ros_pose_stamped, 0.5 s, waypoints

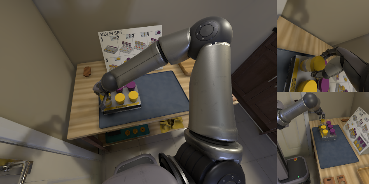R 469 36 947, 10 -10 -99, 73 68 0, 48, tips 13 5 105, 20 65 106, 5 66 105, -9 36 48. Base. Head -19 55. Camera 119 -25 1423, 54 -19 -82, -33 -94 0
pose: {position: {x: 0.4688, y: 0.0357, z: 0.9470}, orientation: {x: 0.400, y: 0.914, z: -0.026, w: 0.065}}
gripper: {position: 0.0481}
thumb: {thumb_x: 0.0132, thumb_y: 0.0050, thumb_z: 0.1048}
index: {index_x: 0.0201, index_y: 0.0655, index_z: 0.1058}
middle: {middle_x: 0.0053, middle_y: 0.0658, middle_z: 0.1055}
ring: {ring_x: -0.0089, ring_y: 0.0356, ring_z: 0.0476}
base: {forward: 0.0000, left: 0.0000, turn_left: 0.000}
head: {pan: -0.340, tilt: 0.963}

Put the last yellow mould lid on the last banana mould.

pose: {position: {x: 0.4684, y: 0.0372, z: 0.9300}, orientation: {x: 0.385, y: 0.920, z: -0.028, w: 0.066}}
gripper: {position: 0.0337}
thumb: {thumb_x: 0.0141, thumb_y: 0.0263, thumb_z: 0.1027}
index: {index_x: 0.0189, index_y: 0.0545, index_z: 0.1042}
middle: {middle_x: 0.0051, middle_y: 0.0546, middle_z: 0.1031}
ring: {ring_x: -0.0088, ring_y: 0.0356, ring_z: 0.0476}
base: {forward: -0.0004, left: -0.0002, turn_left: 0.000}
head: {pan: -0.338, tilt: 0.962}
